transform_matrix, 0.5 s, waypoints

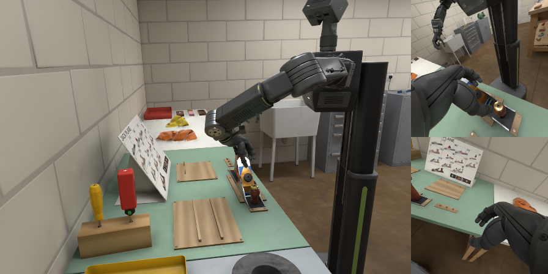R 348 -282 1027, -3 38 -93, 100 9 0, 32, tips 12 17 104, 20 62 105, 5 62 106, -8 34 56, -18 34 49. L 371 318 1014, -37 5 -93, 32 95 -7, 53, tips 13 -7 104, 20 -72 105, 5 -72 105, -9 -34 55, -18 -33 50. Base. Camera 381 1232 1357, 15 -95 -27, -99 -14 -3
right matrix: -0.078 0.996 -0.034 0.348 0.923 0.085 0.375 -0.282 0.377 -0.002 -0.926 1.027; gripper: 0.032; thumb: 0.012 0.017 0.104; index: 0.020 0.062 0.105; middle: 0.005 0.062 0.106; ring: -0.008 0.034 0.056; little: -0.018 0.034 0.049
left matrix: -0.874 0.319 -0.367 0.371 0.323 0.945 0.053 0.318 0.363 -0.072 -0.929 1.014; gripper: 0.053; thumb: 0.013 -0.007 0.104; index: 0.020 -0.072 0.105; middle: 0.005 -0.072 0.105; ring: -0.009 -0.034 0.055; little: -0.018 -0.033 0.050
base: 0.000 0.000 0.000

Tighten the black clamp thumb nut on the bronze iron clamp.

right matrix: -0.078 0.996 -0.034 0.347 0.923 0.085 0.376 -0.282 0.378 -0.002 -0.926 1.027; gripper: 0.033; thumb: 0.012 0.016 0.104; index: 0.020 0.061 0.105; little: -0.018 0.033 0.048
left matrix: -0.873 -0.041 -0.486 0.365 -0.041 0.999 -0.010 0.338 0.486 0.011 -0.874 1.028; gripper: 0.060; thumb: 0.013 -0.003 0.104; index: 0.020 -0.076 0.105; middle: 0.005 -0.076 0.105
